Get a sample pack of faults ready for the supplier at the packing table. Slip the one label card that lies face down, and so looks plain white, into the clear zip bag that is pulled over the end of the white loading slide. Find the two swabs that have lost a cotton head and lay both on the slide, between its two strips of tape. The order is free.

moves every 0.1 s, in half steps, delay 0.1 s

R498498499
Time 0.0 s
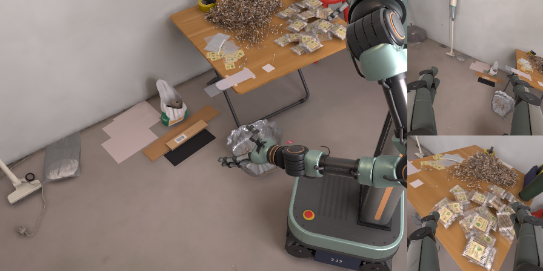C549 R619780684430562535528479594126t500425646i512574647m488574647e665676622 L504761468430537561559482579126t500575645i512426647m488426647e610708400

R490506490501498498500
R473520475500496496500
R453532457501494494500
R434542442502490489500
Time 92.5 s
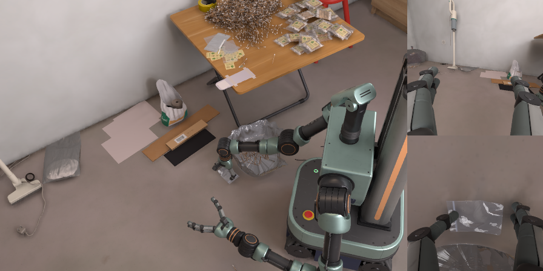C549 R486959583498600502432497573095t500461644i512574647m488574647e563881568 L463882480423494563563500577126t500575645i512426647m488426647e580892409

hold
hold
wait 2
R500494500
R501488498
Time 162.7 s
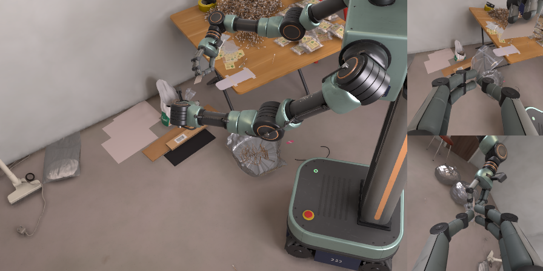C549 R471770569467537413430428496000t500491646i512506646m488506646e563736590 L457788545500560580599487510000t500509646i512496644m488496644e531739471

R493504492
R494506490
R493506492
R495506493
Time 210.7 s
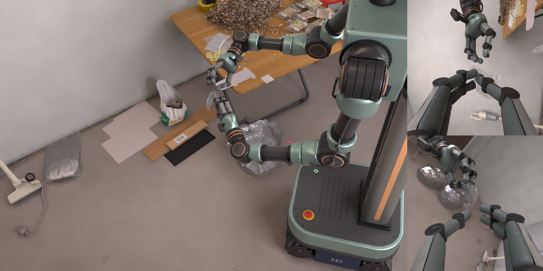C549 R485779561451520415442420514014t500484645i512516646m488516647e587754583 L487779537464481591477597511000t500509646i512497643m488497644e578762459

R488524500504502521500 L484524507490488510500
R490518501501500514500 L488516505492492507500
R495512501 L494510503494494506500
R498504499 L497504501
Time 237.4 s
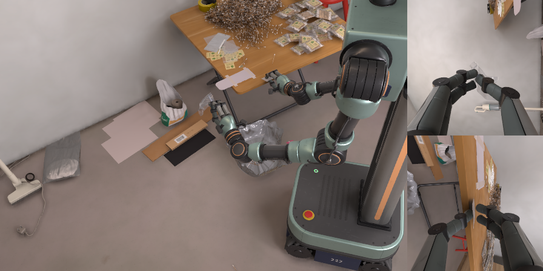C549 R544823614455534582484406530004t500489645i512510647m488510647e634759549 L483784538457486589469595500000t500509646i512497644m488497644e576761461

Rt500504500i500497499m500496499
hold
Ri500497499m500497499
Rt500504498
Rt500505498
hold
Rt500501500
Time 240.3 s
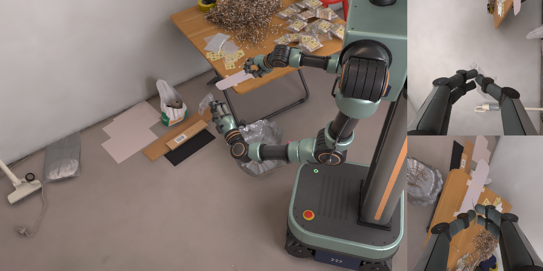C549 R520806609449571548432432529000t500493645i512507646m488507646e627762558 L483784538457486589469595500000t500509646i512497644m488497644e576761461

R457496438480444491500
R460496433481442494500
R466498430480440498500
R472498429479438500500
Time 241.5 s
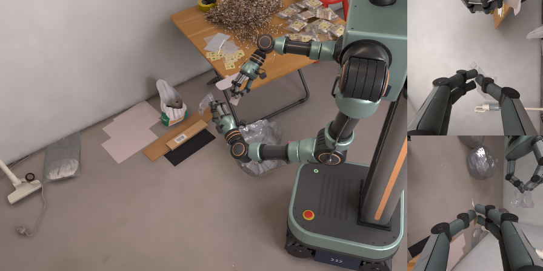C549 R505800566446557438451419467000t500493645i512507646m488507646e613761578 L483784538457486589469595500000t500509646i512497644m488497644e576761461

R500456488473468542500
R499452502473476542500
R497448512475484543500
R495450518479492541500
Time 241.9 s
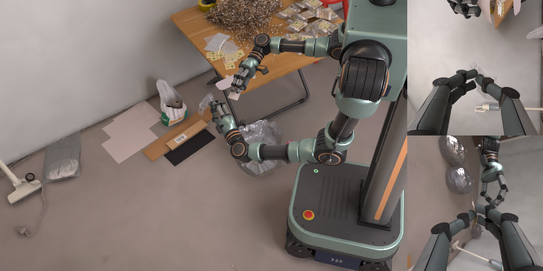C549 R505790565449527418485404478000t500493645i512507646m488507646e609759585 L483784538457486589469595500000t500509646i512497644m488497644e576761461

R482464492487502527500
R469476466495510513500
R467486458500510504500
R470492469502508501500
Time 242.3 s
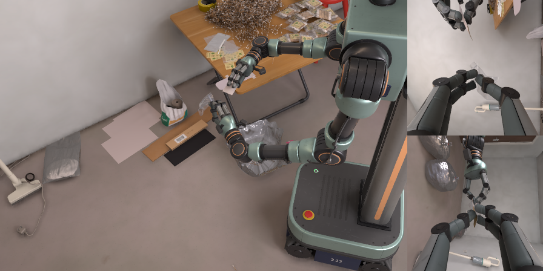C549 R500783562444511418501401486000t500493645i512507646m488507646e606759584 L483784538457486589469595500000t500509646i512497644m488497644e576761461

R477496480
R484500488
R490500494
R496498495
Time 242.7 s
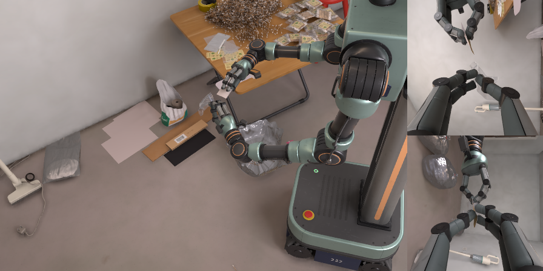C549 R496782558442511419501401486000t500493645i512507646m488507646e603759579 L483784538457486589469595500000t500509646i512497644m488497644e576761461

hold
hold
hold
R498494499501500503500
R496490495501500505500
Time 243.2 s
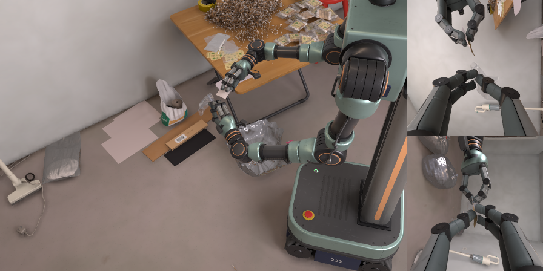C549 R495782558442511419501401486000t500493645i512507646m488507646e602759579 L483784538457486589469595500000t500509646i512497644m488497644e576761461

R494490494503498506500
R492490493506498506500
R490494494
R488496493
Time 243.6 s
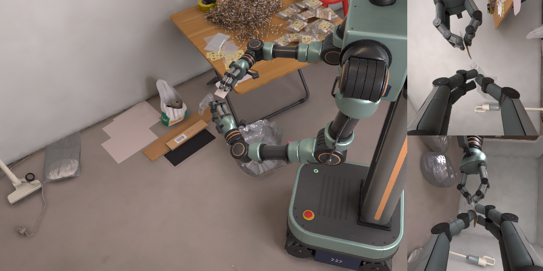C549 R493780556443511419505402483000t500493645i512507646m488507646e601759579 L483784538457486589469595500000t500509646i512497644m488497644e576761461

R489498491
R491500492
R491498495
R493498496
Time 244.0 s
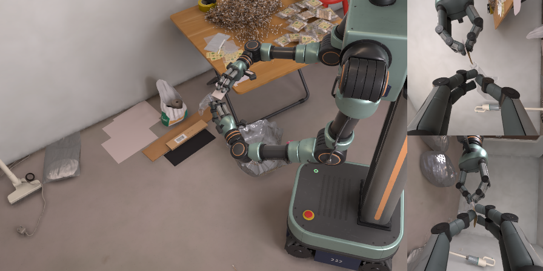C549 R491781555443511419505402483000t500493645i512507646m488507646e599759577 L483784538457486589469595500000t500509646i512497644m488497644e576761461

R495498497
R498500496
hold
R501498498
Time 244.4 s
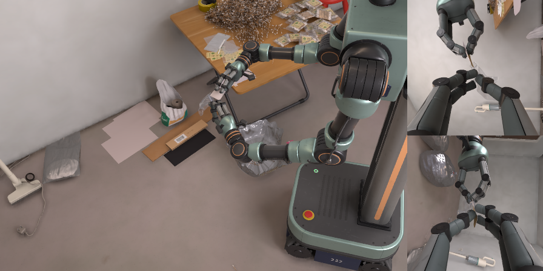C549 R490781554443511419505402483000t500493645i512507646m488507646e597759577 L483784538457486589469595500000t500509646i512497644m488497644e576761461

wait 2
R500500500501500505500
R497500501504500509500
R497500501505504507500
R498500499504508505500
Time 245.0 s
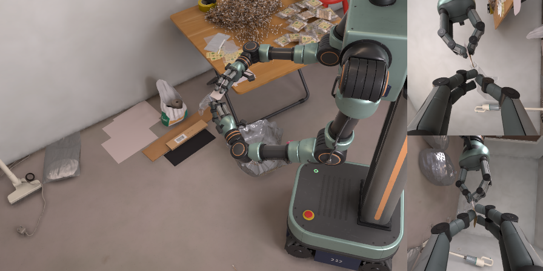C549 R489781555442510419508402482000t500493645i512507646m488507646e597759577 L483784538457486589469595500000t500509646i512497644m488497644e576761461

R499500497502508504500
R498498499502508504500
R498498499501510503500
R498498499501510503500
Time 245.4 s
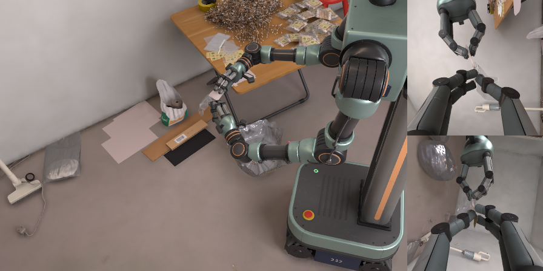C549 R488781555437510423510403479000t500493645i512507646m488507646e599759575 L483784538457486589469595500000t500509646i512497644m488497644e576761461

hold
R500498500
hold
hold
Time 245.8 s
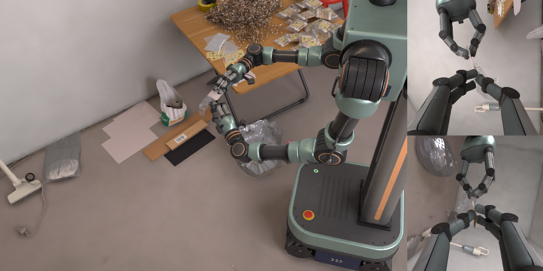C549 R488781555434510426510403478000t500493645i512507646m488507646e601760574 L483784538457486589469595500000t500509646i512497644m488497643e576761461

hold
R501498498500506500500
R504498498499512502500
R505498496501518503500
R503498495501522503500
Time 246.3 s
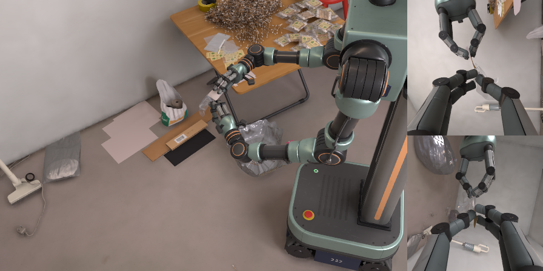C549 R488781555431509428510403478000t500493645i512507646m488507646e603760573 L483784538457486589469595500000t500509646i512497644m488497643e576761461

R502498492500522504500
R502500489500522504500
R502500489501522503500
R501498491499518502500
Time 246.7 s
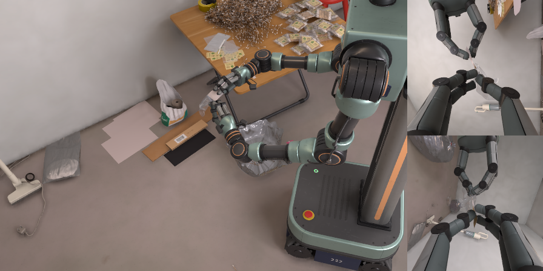C549 R488782554420508441508403476000t500493645i512507646m488507646e610762566 L483784538457486589469595500000t500509646i512497644m488497643e576761461

R500498493499514502500
R499500495499508502500
hold
hold
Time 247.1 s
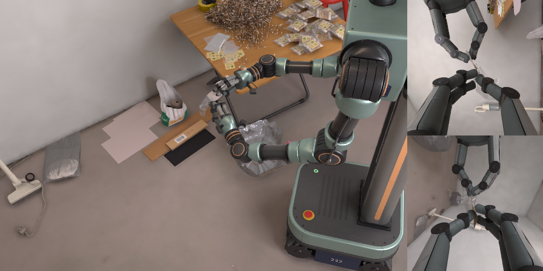C549 R487782552414506449507403476000t500493645i512507646m488507646e613762560 L483784538457486589469595500000t500509646i512497644m488497643e576761461

hold
R499498497
R499498495
R497498494
R496496495
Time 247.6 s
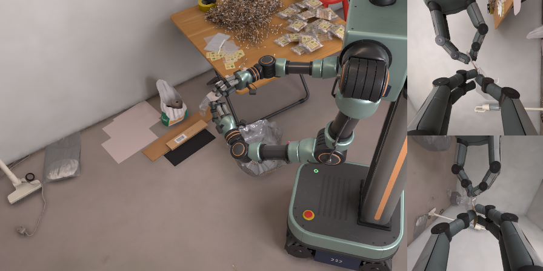C549 R487782552414506450507403476000t500493645i512507646m488507646e612762560 L483784538457486589469595500000t500509646i512497644m488497643e576761461

R493496496
R494498494501502498500
hold
R499498497
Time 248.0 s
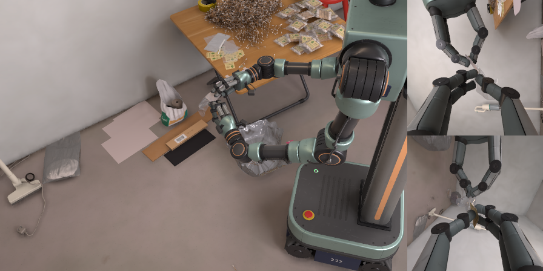C549 R485782551414507450506403476000t500493645i512507646m488507646e611762559 L483784538457486589469595500000t500509646i512497644m488497643e576761461

hold
hold
hold
R505498503501498503500
R509500505
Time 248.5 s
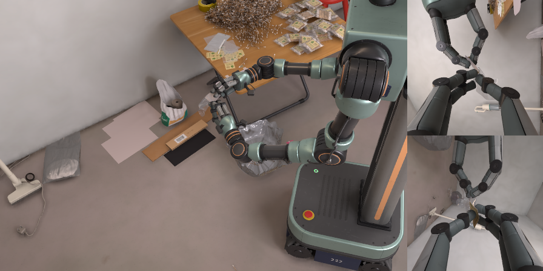C549 R485781551414507450506403476000t500493645i512507646m488507646e611762559 L483784538457486589469595500000t500509646i512497644m488497643e576761461

R510500506496498502500
R509500505493498505500
R506500506485498505500
R502500504481498505500
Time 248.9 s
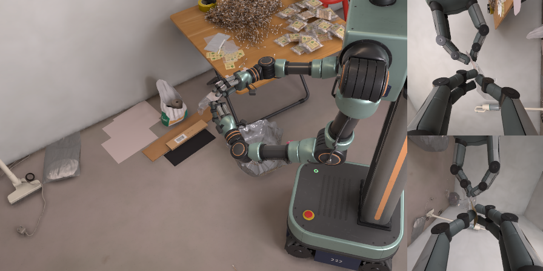C549 R487782552414502449509403480000t500493645i512507646m488507646e612762561 L483784538457486589469595500000t500509646i512497644m488497644e576761461

R502500501482498503500
R502498501486500504500
R500498500492500502500
hold
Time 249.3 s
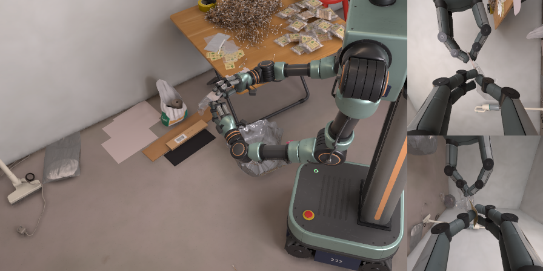C549 R487782553415494448512401492000t500493645i512507646m488507646e610762562 L483784538457486589469595500000t500509646i512497644m488497643e576761461

hold
hold
R500500500500502500500 L500498500
R499502502497504501500 L497500501
R496504502496504502500 L496504500503498499500
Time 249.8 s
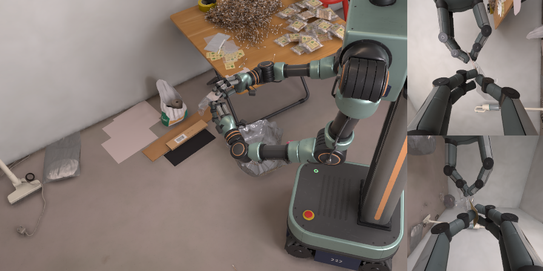C549 R487782553414494449512401493000t500493645i512507646m488507646e610762562 L482784538457486589469595500000t500509646i512497644m488497643e576761461

R493504505496504502500 L493506500504496498500
R490506506496504502500 L492506502506496497500
R488508505496504502500 L489506503506496497500
R486510504497504505500 L487510502506496497500
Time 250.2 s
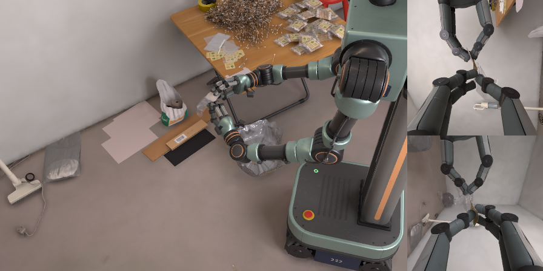C549 R485784554413491451513401495000t500493645i512507646m488507646e608762562 L480786539455483588470595503000t500509646i512497644m488497643e574761462

R485510503497504505500 L486512504506496497500
R485512503497504505500 L486512504506496497500
R482512503498504508500 L486512504506496497500
R483512502498504508500 L486512504507496495500
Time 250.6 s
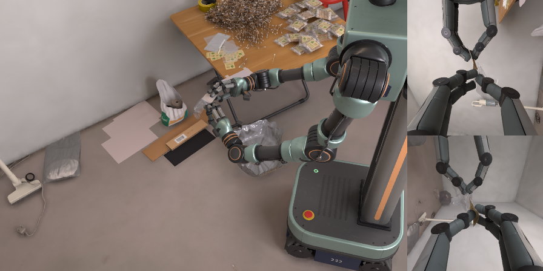C549 R481786554412486454517402498000t500493645i512507646m488507646e603761563 L477789539452480585473596507000t500509646i512497644m488497643e569760464

R485510503 L486512504507496495500
R486510501498502503500 L489510503506496497500
R486510501499504506500 L489508503504496498500
R488508500499504506500 L492508502504496498500
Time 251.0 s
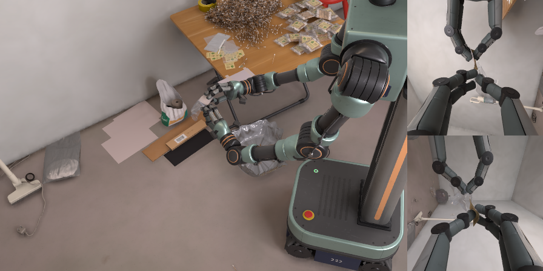C549 R477789555412481457521402499000t500493645i512507646m488507646e596760564 L474792540449477583475596511000t500509646i512497644m488497643e563758466

R491504499500502504500 L492506502504496498500
R494502499 L495502501504498498500
R497500498 L497500501
hold
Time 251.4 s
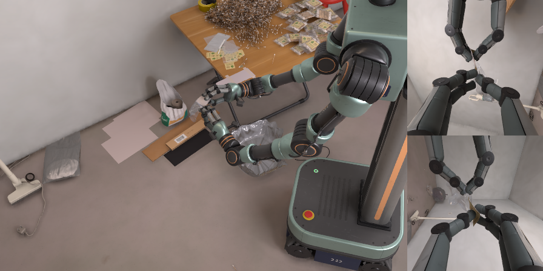C549 R475790555412479458524403499000t500493645i512507646m488507646e591758565 L472793541446476581477596513000t500509646i512497644m488497643e559756467

hold
L503498499
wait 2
R502500501
R501500503
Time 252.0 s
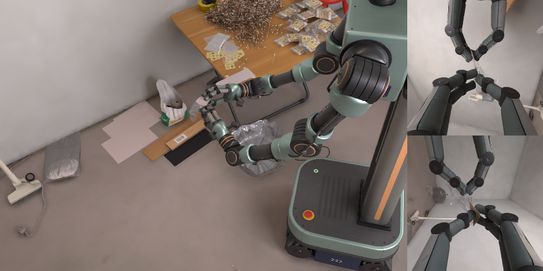C549 R475791555412479458524403499000t500493645i512507646m488507646e591758565 L472793541446476581477596513000t500509646i512497644m488497643e559756467

R500500504
hold
hold
R500498500
hold
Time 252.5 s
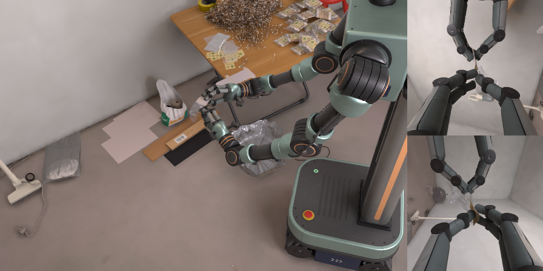C549 R475791556412479458524403499000t500493645i512507646m488507646e590758565 L472793541446476581477596513000t500509646i512497644m488497643e559756467

hold
hold
R503496499501496498500
R502496501503490495500
